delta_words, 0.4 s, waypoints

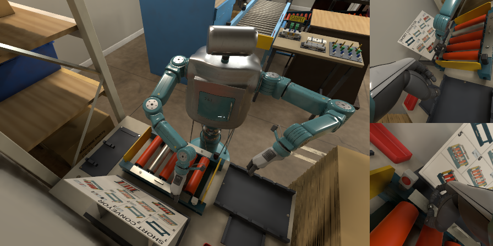R -21 869 296, -1 100 -1, -47 -2 -88, 6, tips 14 32 105, 23 62 107, 7 45 71. L 304 694 340, -1 100 0, 89 1 45, 20, tips 15 -29 125, 21 -64 125, 4 -64 125. Base. Camera 941, 1 76 65, 100 -1 0

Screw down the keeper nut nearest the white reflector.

R right 0 cw 1 close 6t498508499i502490499m500500500 L right 0 open 1t500500500i500500500m500500500 B500501500
